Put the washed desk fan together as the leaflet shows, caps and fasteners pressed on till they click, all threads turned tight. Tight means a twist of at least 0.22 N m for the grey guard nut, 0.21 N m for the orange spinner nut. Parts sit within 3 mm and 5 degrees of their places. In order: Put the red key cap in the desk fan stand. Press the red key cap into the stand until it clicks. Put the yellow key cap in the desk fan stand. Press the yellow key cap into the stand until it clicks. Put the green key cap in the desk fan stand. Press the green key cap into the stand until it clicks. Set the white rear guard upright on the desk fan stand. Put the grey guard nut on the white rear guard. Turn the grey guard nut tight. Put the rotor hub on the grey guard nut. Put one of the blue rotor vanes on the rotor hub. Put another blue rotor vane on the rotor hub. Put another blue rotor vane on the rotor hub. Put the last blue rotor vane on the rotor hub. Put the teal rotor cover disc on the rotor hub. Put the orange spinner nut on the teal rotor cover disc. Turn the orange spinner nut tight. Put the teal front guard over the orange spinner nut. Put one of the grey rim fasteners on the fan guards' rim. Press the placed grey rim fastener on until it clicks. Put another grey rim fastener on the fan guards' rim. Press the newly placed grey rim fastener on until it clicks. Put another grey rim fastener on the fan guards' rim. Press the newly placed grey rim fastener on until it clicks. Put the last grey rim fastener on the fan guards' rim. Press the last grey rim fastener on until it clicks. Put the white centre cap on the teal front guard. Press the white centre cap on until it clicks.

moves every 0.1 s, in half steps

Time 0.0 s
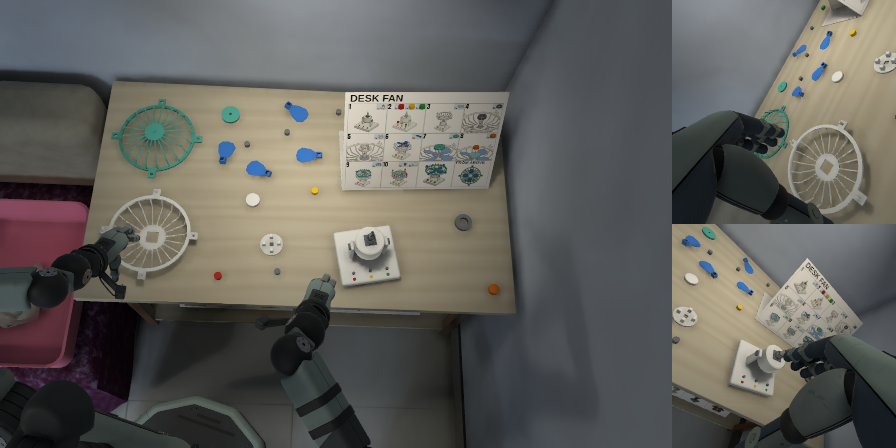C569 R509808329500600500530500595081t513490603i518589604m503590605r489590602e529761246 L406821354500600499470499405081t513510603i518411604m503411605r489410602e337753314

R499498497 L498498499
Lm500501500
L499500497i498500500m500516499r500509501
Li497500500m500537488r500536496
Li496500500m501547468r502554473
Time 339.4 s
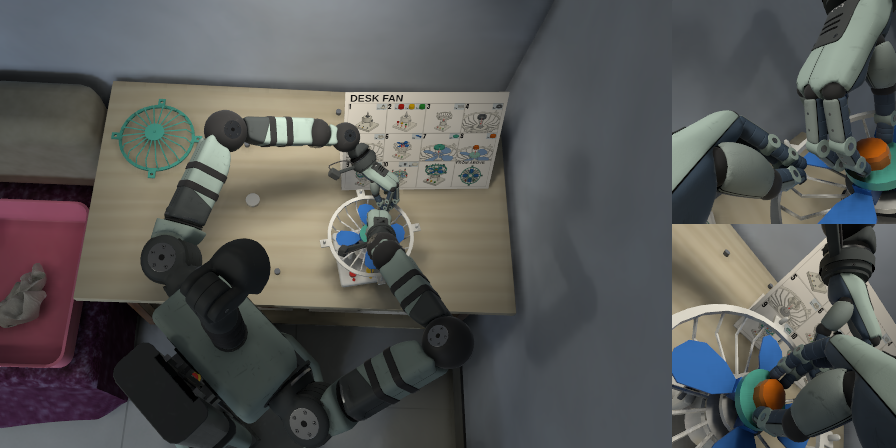C569 R544846384500600504507496600027t513519604i520558605m506560605r492534556e567766300 L552846398513582445410534529000t513466605i520459605m506459605r492465551e458790416

R499500497500474500500t500498500i500495500m500496500 L499518494
R499502497500466500500t500504499i499497499m500498499r500500499 L498518496
R499502497500462500500t501516496i499492498m499494498r500500498 L499516497
R498502496499460502500t502527491i498488496m499490496r500500497e516522493 L499514497
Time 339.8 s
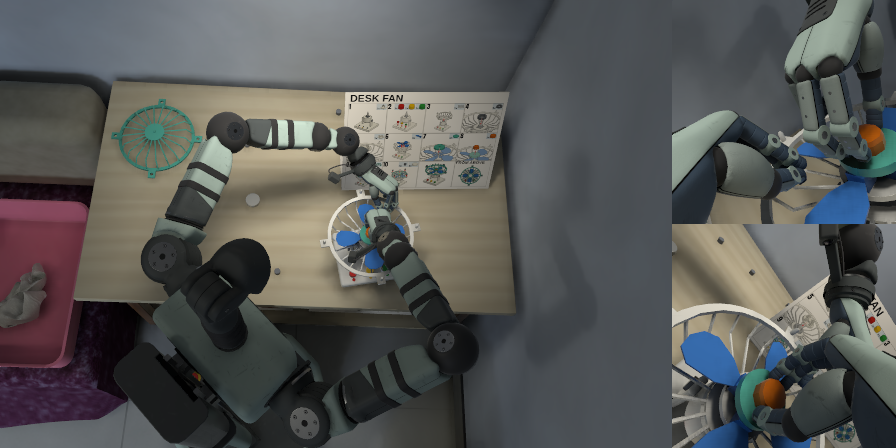C569 R544847384500600504484496599024t513520604i520557605m505557605r492534555e569769298 L552850397513582445410534529000t513466605i520459605m506459605r492465551e459792416

R498500496499460502500t502529489i498486495m499488495 L499512497
R497498498500460500500i498485495m500487495r500500498 L498512499
R497496498500460500500t499526490i498484495r500500498 L498512499
R497496498502458501500t497526490r500500498 L497510498
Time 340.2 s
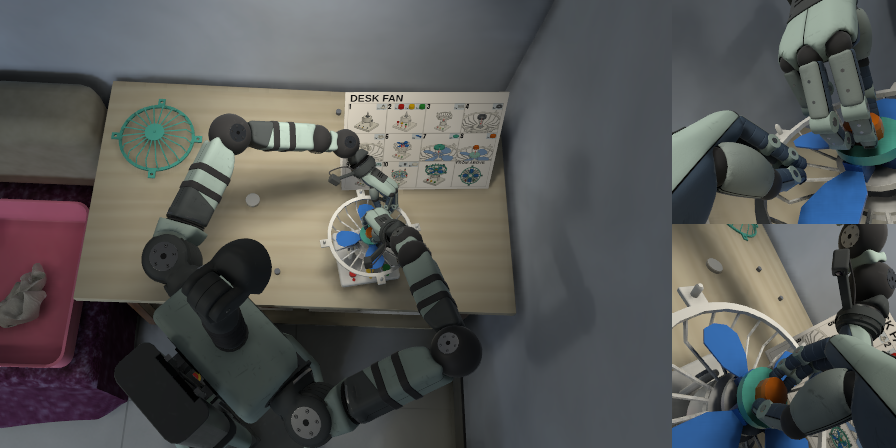C569 R544847384498600503456497590021t518523604i519557605m504556604r492534552e571771298 L552853397513582445410534529000t513466605i520459605m506459605r492465551e460794416

R497496498502458501500t495526490r500500498 L498506496
R498496496500464500500 L498506496
R498498496500468500500t493526490m501489496r500500498 L498506496
R498498496500476500500 L497504498
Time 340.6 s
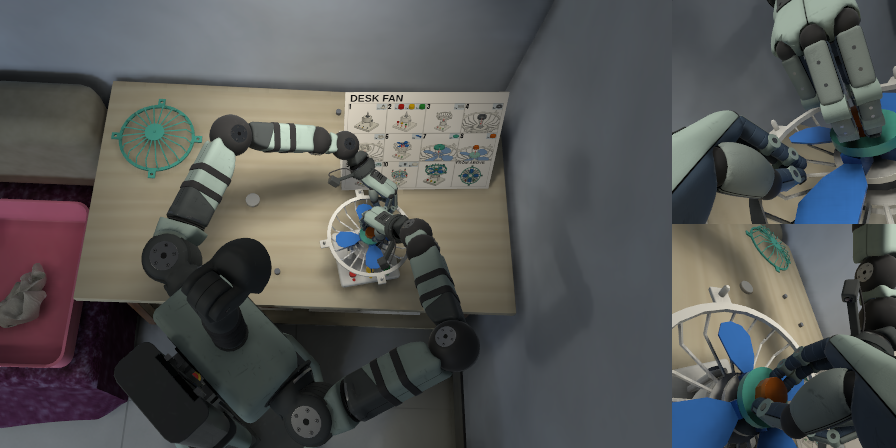C569 R544847384498600502434497575020t518523604i519557605m504556605r492534550e570772300 L552855397513582445410534529000t513466605i520459605m506459605r492465551e460795416

R498496496500484500500t493525490m501488495r500501498 L499502497
hold
L498500496
Rt492525490r500501499
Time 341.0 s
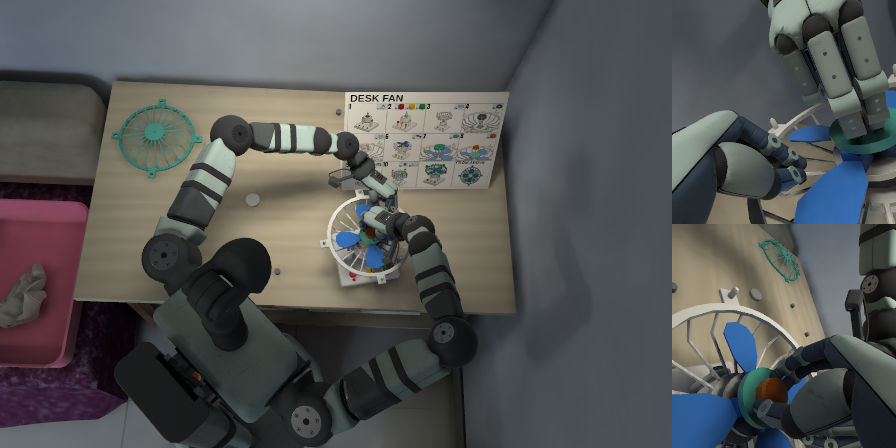C569 R544847384497600502429497571021t517523604i519557605m505556605r492535548e570772301 L552855397513582445410534529000t513466605i520459605m506459605r492465551e460795416

hold
hold
Rt491526490i499484495r500501499
hold
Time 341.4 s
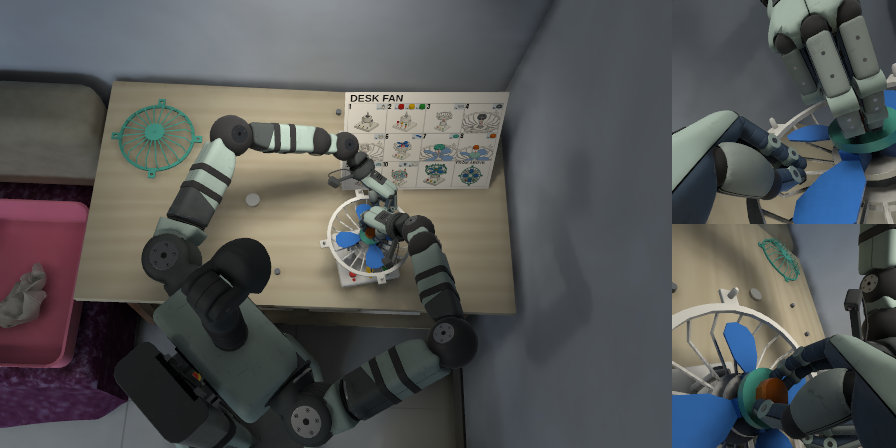C569 R544847384498600502430497571021t516523604i519556605m505556605r492536547e570772301 L552855397513582445410534529000t513466605i520459605m506459605r492465551e460795416

hold
hold
R499498497t491526489i499485495
hold
